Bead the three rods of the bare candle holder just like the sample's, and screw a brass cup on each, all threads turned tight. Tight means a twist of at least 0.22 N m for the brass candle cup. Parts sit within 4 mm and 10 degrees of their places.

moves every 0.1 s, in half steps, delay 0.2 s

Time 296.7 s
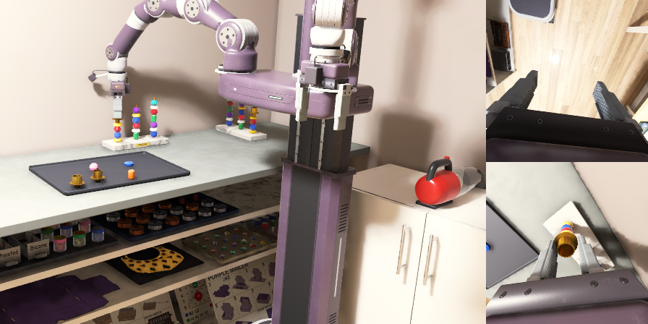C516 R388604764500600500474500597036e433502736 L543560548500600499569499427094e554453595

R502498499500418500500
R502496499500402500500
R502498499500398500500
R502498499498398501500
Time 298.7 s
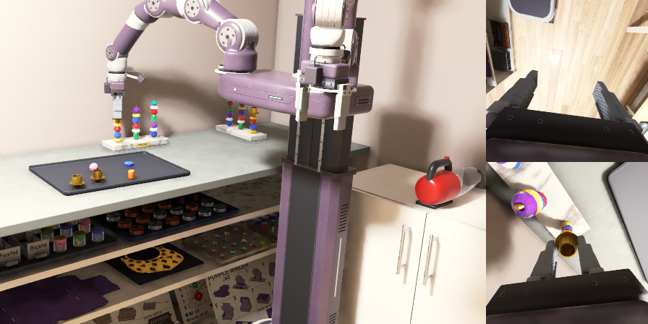C516 R389605764500600500526500403036e433502736 L543560548500600499569499427094e554453595

R502498499
R502498499500500500464
hold
hold
hold
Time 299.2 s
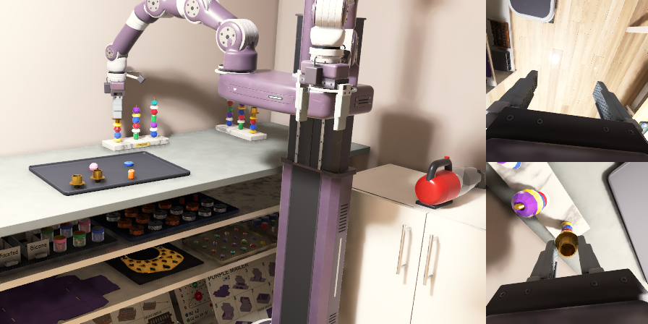C516 R389604764500600500527500404026e433502736 L543560548500600499569499427094e554453595

R503498501501508502500
R503498501501544502500
R503498501500582500500
R503498501500598500500
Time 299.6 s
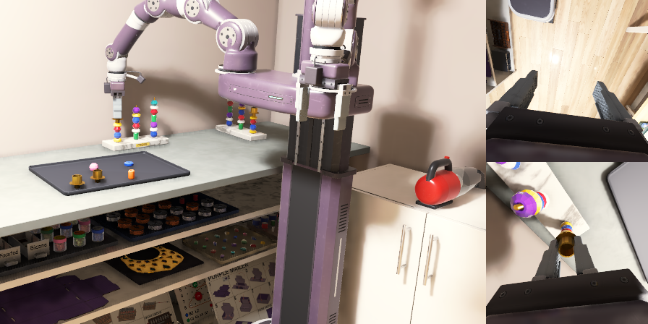C516 R389604764500600500519500402026e433502736 L543560548500600499569499427094e554453595

R503498501500604500500
R503498501502602499500
R503498501502602499500
R503498501502604499500
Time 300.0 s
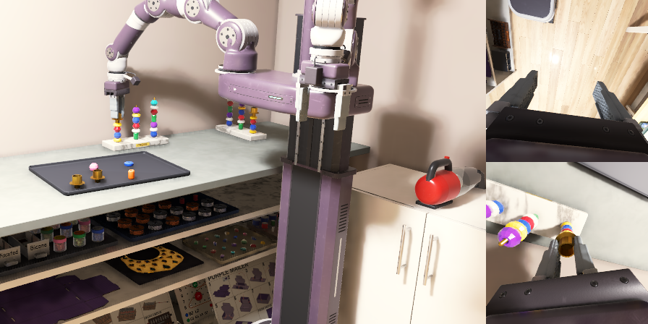C516 R389604764500600500448500415026e433502736 L543560548500600499569500427094e554453595

R502498499500596500500
R502498499500560500500
R502498499502520499500
hold
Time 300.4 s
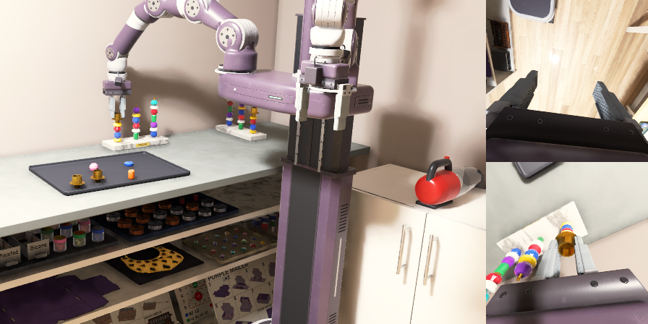C516 R389605764500600500405500470027e433502736 L543560548500600499569499427094e554453595

hold
R504496499500534500500
R504496499500566500500
R502498499500576500500
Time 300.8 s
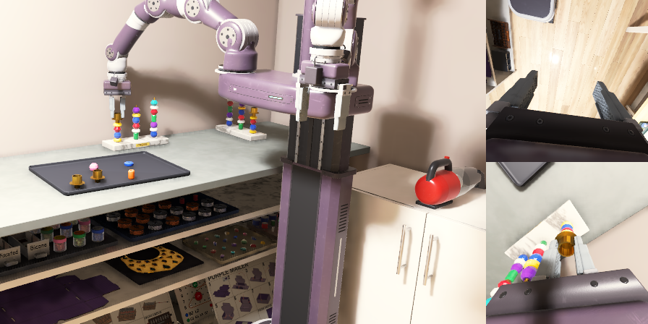C516 R389605764500600500403500477026e433502736 L543560548500600499569499427094e554453595

R502498499502576499500
R502498499502576499500
R502498499500570500500
R502498499500544500500
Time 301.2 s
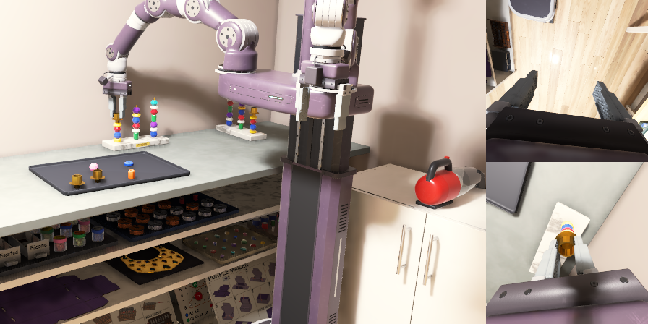C516 R389604764500600500406500533027e433502736 L543560548500600499569500427094e554453595

hold
hold
hold
R500498500500500500516
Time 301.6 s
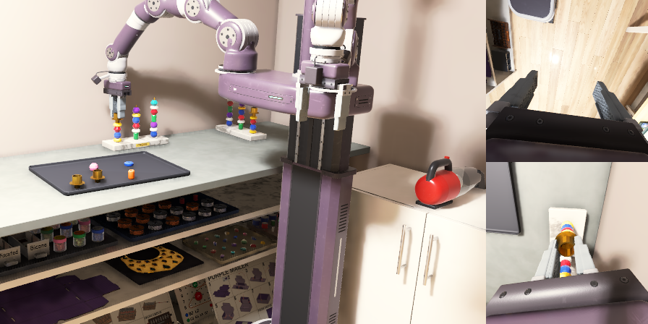C516 R389604764500600500418500557026e433502736 L543560548500600499569499427094e554453595

hold
hold
hold
R504484499500498500500
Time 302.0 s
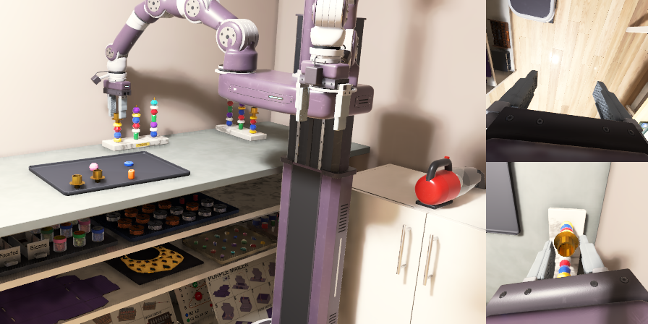C516 R388605764500600500418500557042e433502736 L543560548500600499569499427094e554453595

R504462499500496500500
R503452492500488500500
R503456481500476500500
R504470471500468500500
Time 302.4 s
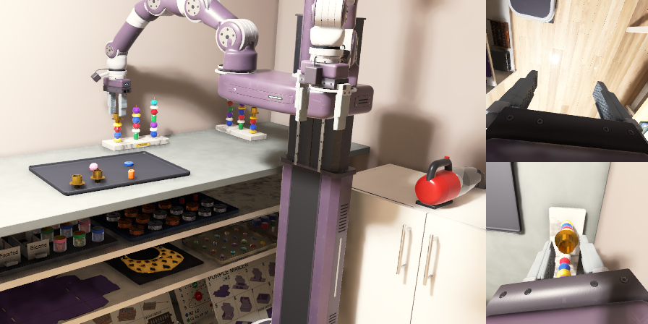C516 R389599764500600500416500555042e434497735 L543560548500600499569499427094e554453595

R504490462500464500500
R505502453499464498500
R505508447499464498500
R506512444498464501500
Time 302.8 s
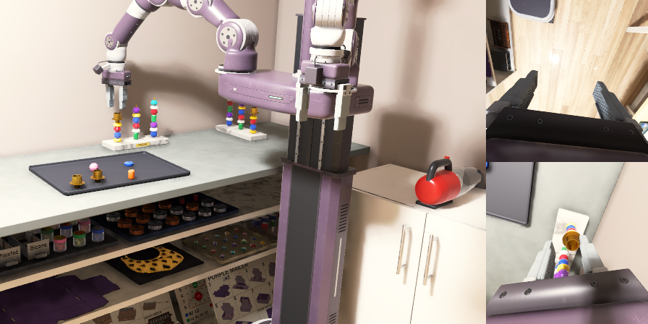C516 R389595757500600501405500533042e434492730 L543560548500600499569499427094e554453595

R507510441498464501500
R509512441500464500500
R507512441500464500500
R507512441498464501500
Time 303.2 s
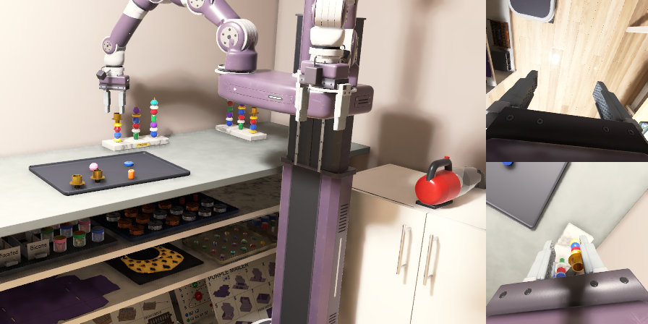C516 R390598744500600501400500505042e433490723 L543560548500600499569499427094e554453595

R505510442498464501500
R505512442499464498500
R507512441499464498500
R505512442498464501500
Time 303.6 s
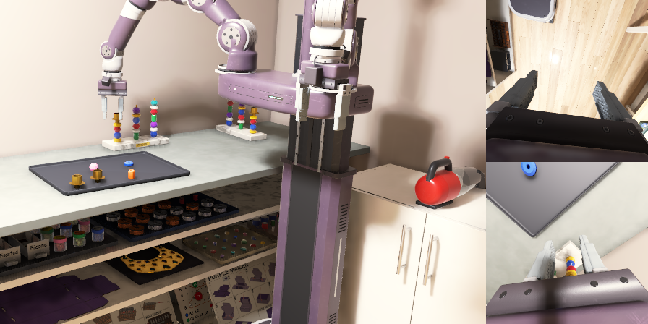C516 R391601731500600501403500477042e431489716 L543560548500600499569499427094e554453595

R507512441498464501500
R508510443500466500500
R506512444500466500500
R507512441498464501500
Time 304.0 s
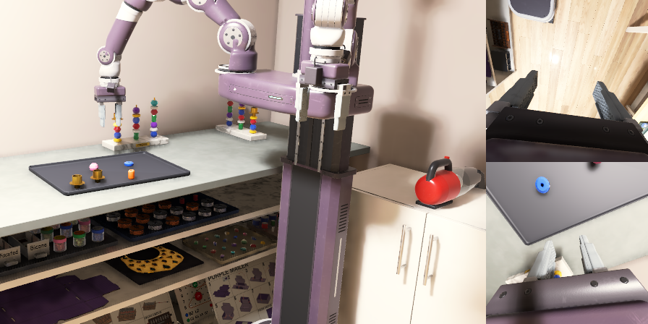C516 R392604718500600501413501451042e430490708 L543560548500600499569499427094e554453595

R505512442498464501500
R506512444498464501500
R508512443498464501500
R508512443500464500500
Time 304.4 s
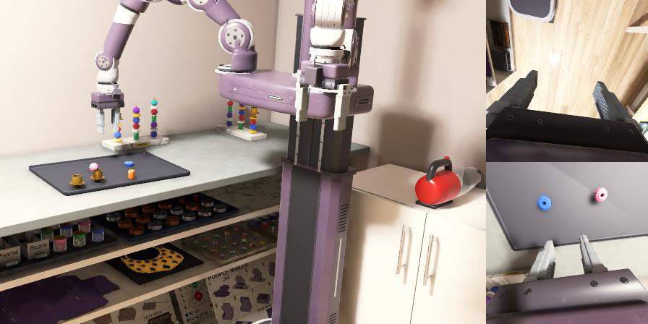C516 R393608705500600501430500429042e428491700 L543560548500600499569499427094e554453595

R506512444500464500500
R505512442498464501500
R505510442498464501500
R506512444498464501500
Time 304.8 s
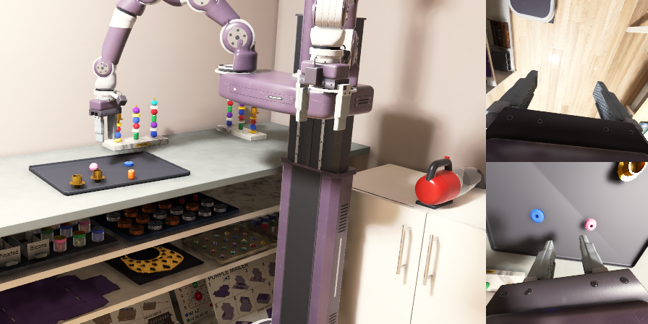C516 R394611692500600501453501412042e428493692 L543560548500600499569499427094e554453595

R506512444500464500500
R506512444500466500500
R505512442497466499500
R505512442497464499500
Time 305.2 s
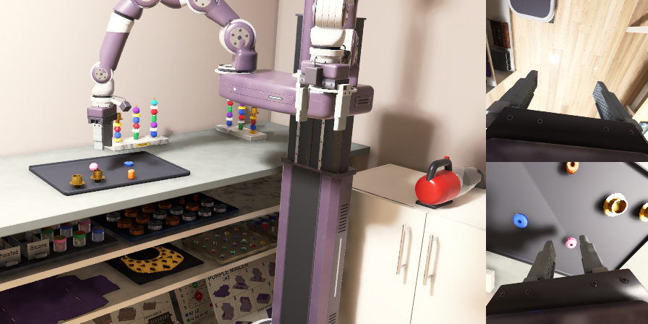C516 R395614679500600501479501402042e427496683 L543560548500600499569499427094e554453595

R506512444498464501500
R506512444498464501500
R505510447500466500500
R504510451500470500500
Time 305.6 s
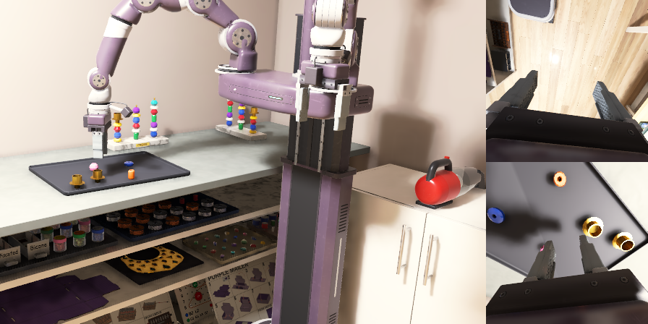C516 R396617665500600500507500400042e428499674 L543560548500600499569500427094e554453596

R504508462498476501500
R504504477498484501500
hold
hold
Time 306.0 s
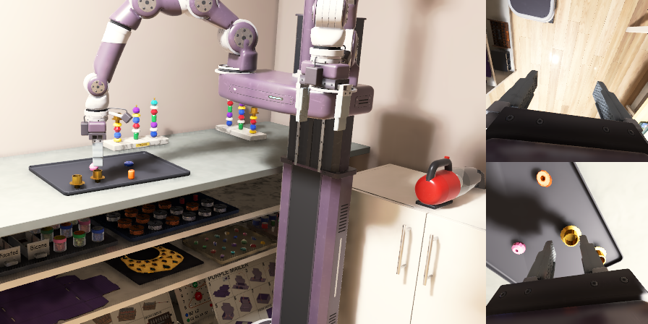C516 R396619655500600500528500404042e429502668 L543560548500600499569500427094e554453596

R501498502
hold
hold
R503516501
R503534501
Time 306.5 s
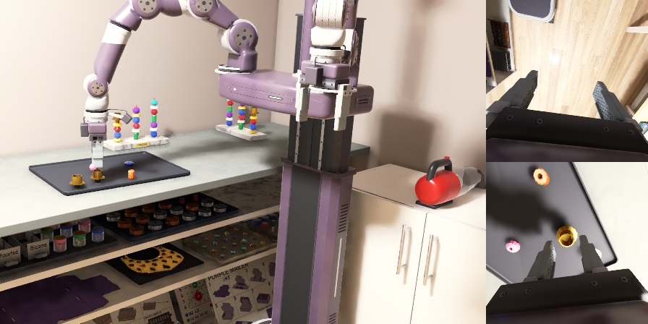C516 R396620655500600500529500404042e429502668 L543560548500600499569500427094e554453596

R501538502
R501534502
R501518502
R503504501
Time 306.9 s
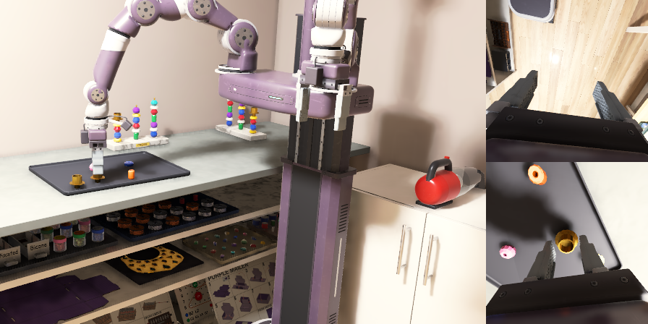C516 R396627655500600500529500404042e427509668 L543560548500600499569500427094e554453596

hold
R503498501500500500460
R501498502500500500460
R501498502500500500469
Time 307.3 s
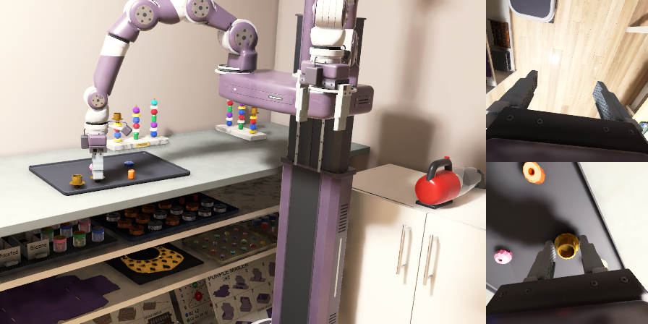C516 R396628655500600500529500404042e427510668 L543560548500600499569500427094e554453596

hold
R503494501
R503474501
R502450506500498500500
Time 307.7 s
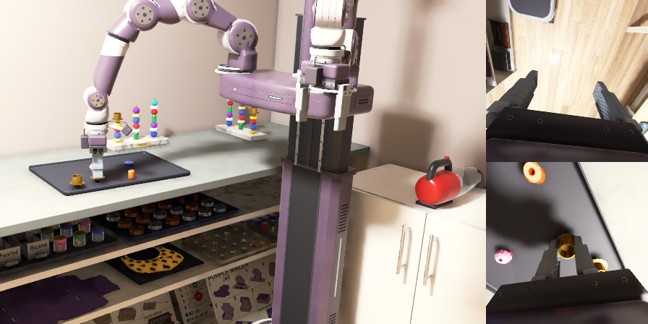C516 R396628655500600500529500404027e427510668 L543560548500600499569500427094e554453596

R504438531500494500500
R504438561500490500500
R507450583500488500500
R508464596501490497500
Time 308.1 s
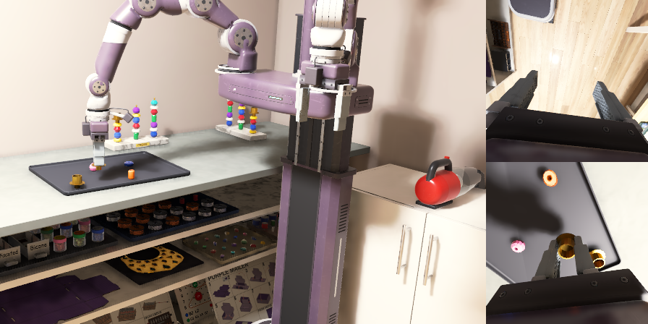C516 R397616662499600500533500406027e429498673 L543560548500600499569500427094e554453596

R507470600501490497500
R505470601502488499500
R508470602503488501500
R508470602500490500500
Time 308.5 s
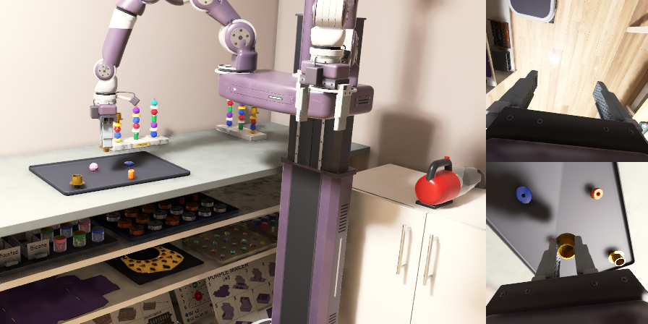C516 R398609683500600499541499409027e430490687 L543560548500600499569500427094e554453595

R509470604500490500500
R508470602502490499500
R508468602502490499500
R508470602502488499500
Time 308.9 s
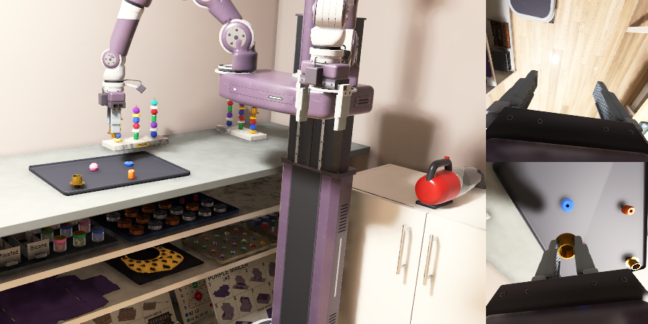C516 R399602706500600499548499412027e433484703 L543560548500600499569500427094e554453595

R507470600502488499500
R507470600502490499500
R509468604502490499500
R508470602503490501500
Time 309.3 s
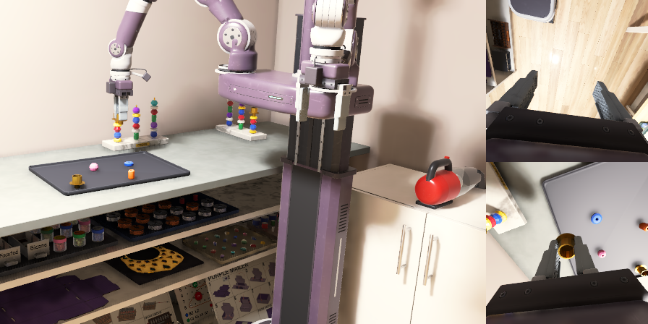C516 R401596728500600499556499417027e437481716 L543560548500600499569500427094e554453595

R508470602503490501500
R508470602502488499500
R508470602502488499500
R508470602500490500500
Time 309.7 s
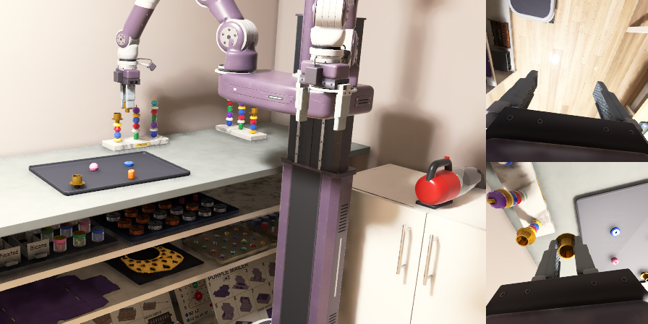C516 R402590750500600499562500422027e442481727 L543560548500600499569500427094e554453595

R508472602500490500500
R508478596503488501500
R506498571503490501500
R505518539502494499500
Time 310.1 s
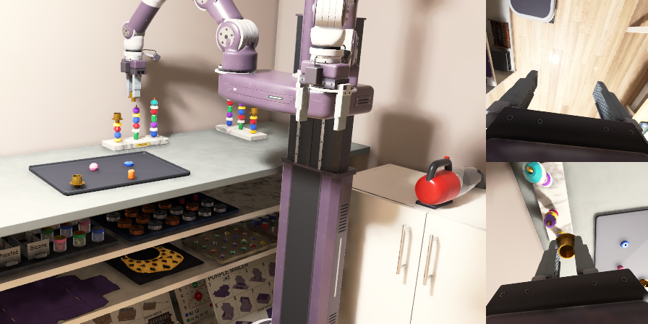C516 R403584772500600499569499427027e445484738 L543560548500600499569500427094e554453595

R502516516
R501504504
hold
hold
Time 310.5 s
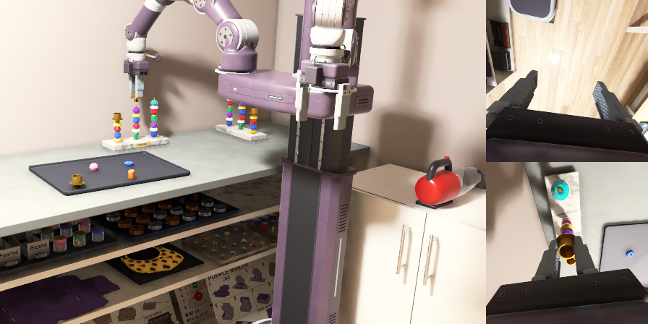C516 R404587778500600500571500429027e445488741 L543559548500600499569499427094e554453595

R502506499
R500514500
R500516500
R502512499501498502500
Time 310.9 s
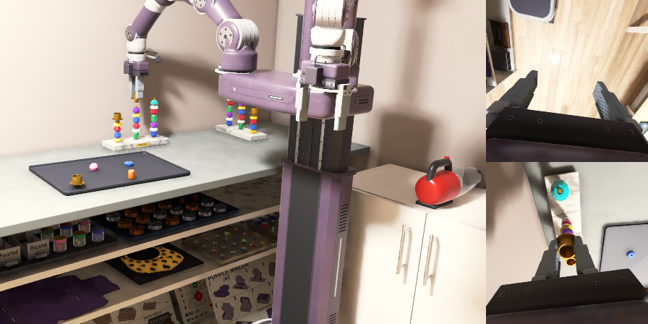C516 R404589778500600500571500429027e444489742 L543560548500600499569500427094e554453595

R504512499
R502514499500508500500
R500510500500546500500
R500504500500584500500
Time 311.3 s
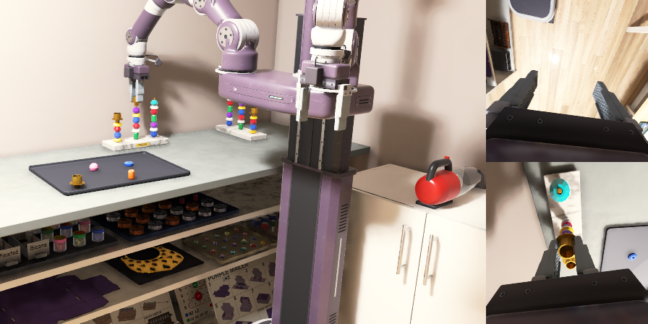C516 R404591777500600500569500428027e444491742 L543560548500600499569500427094e554453595

R498504501500602500500
R499504503500608500500
R499504503500608500500
R499504503502606499500
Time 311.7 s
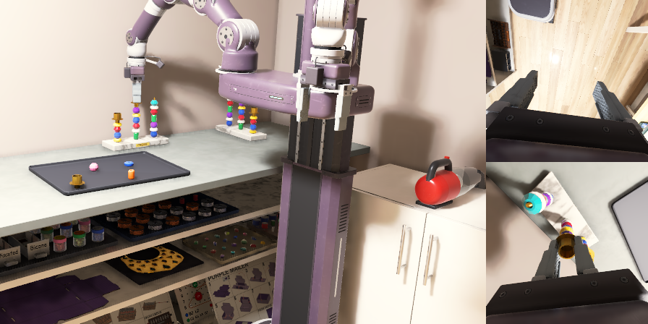C516 R404591777500600500504500400027e444491742 L543560548500600499569500427094e554453595

R499504503502606499500
R499504503500606500500
R499504503500606500500
R499504503500606500500
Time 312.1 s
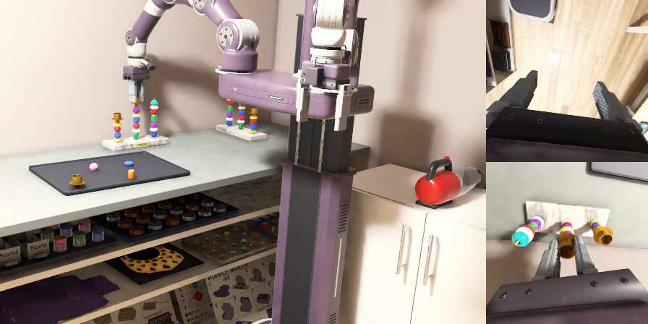C516 R404592777500600500430500428027e444491742 L543560548500600499569500427094e554453595

R501504502502606499500
R501504504502608499500
R500504504500608500500
R501504504500606500500
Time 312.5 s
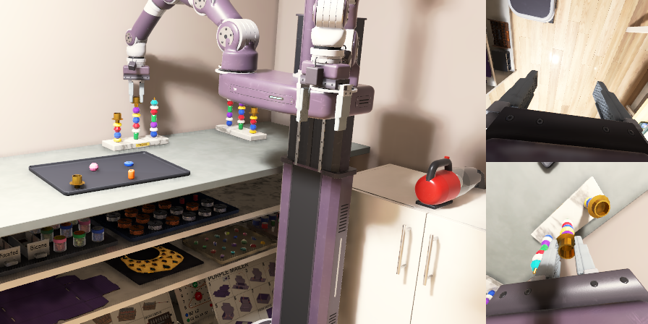C516 R404592777500600500400500501027e444491742 L543560548500600499569500427094e554453595

R501504504502606499500
R501504504502606499500
R501504504502606499500
R501504504502598499500
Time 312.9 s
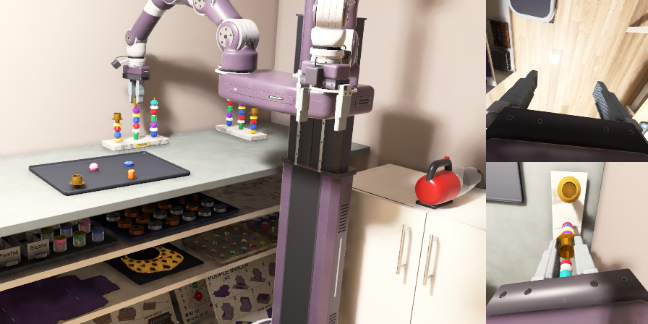C516 R404592777500600500433500574027e444491742 L543560548500600499569500427094e554453595

R501502504500560500500
R501502504500520500500
hold
hold
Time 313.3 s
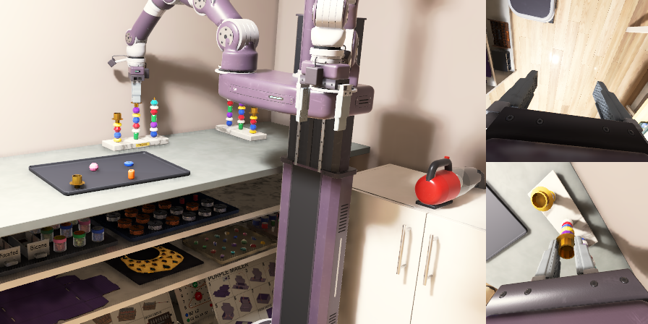C516 R403592777500600500473500596027e444491742 L543560548500600499569500427094e554453595

R503500501
R503498501500500500510
hold
hold
hold
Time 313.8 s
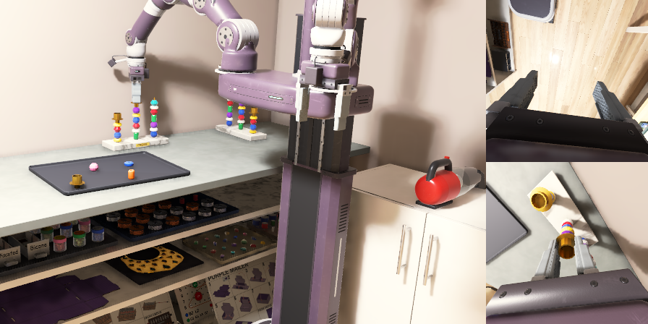C516 R403592777500600500474500596037e444491742 L543560548500600499569499427094e554453595

R503496497500494500500
R501498497500458500500
R502498499500420500500
R502498499500404500500
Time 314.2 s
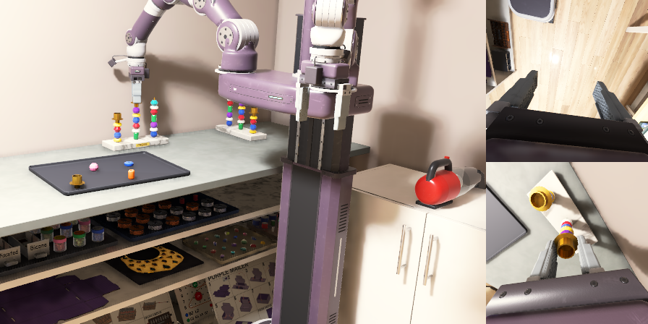C516 R404592777500600500467500594037e444491742 L543560548500600499569499427094e554453595

R502498499500402500500
R502498499500402500500
R502498499498404501500
R502498499498400501500
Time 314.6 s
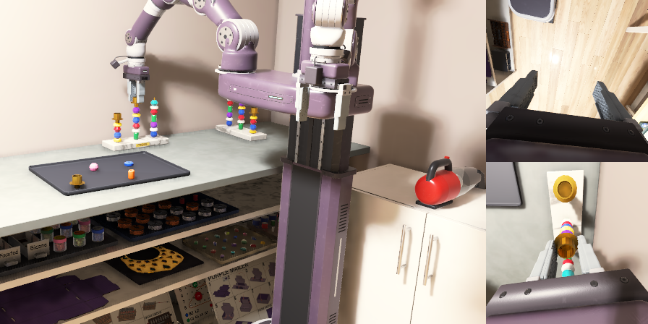C516 R404592777500600500413500549037e444491742 L543560548500600499569499427094e554453595

R502498499500400500500
R502498499500402500500
R501498497500402500500
R504498499500402500500
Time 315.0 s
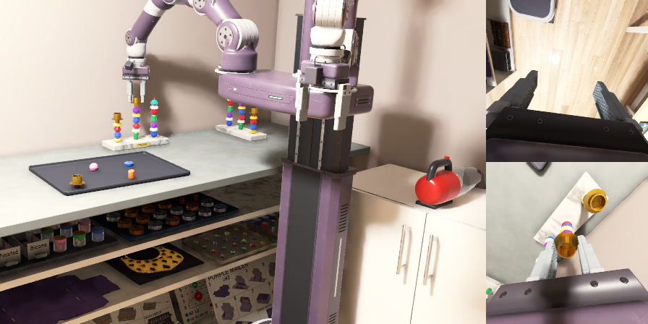C516 R403592777500600500403500475037e444491742 L543560548500600499569499427094e554453595

R504498499498402501500
R502496499498402501500
R500496500500400500500
R502498499500402500500
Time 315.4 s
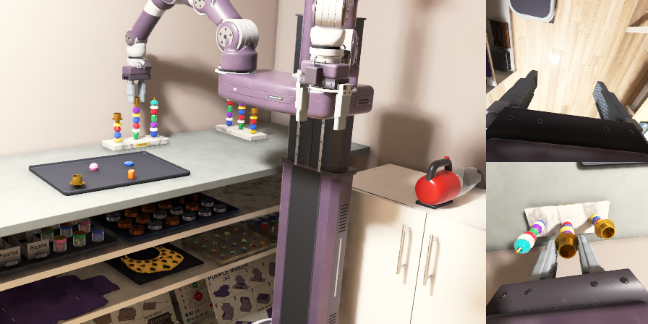C516 R404592777500600500447500415037e444491742 L543560548500600499569499427094e554453595

R502498499500402500500
R502498499500402500500
R501498497500402500500
R503498497498402501500
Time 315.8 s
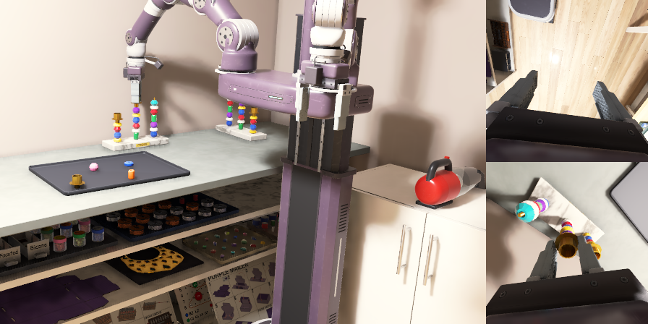C516 R403592778500600500521500402037e444491742 L543560548500600499569499427094e554453595

R504498499498402501500
R502498499501404502500
R502498499501410502500
R502498499500444500500
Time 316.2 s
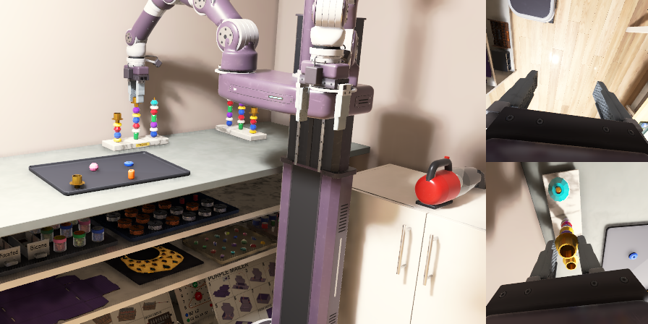C516 R404592777500600499582500443037e444491742 L543560548500600499569499427094e554453595

R502498499500480500500
hold
hold
R502496499500502500463
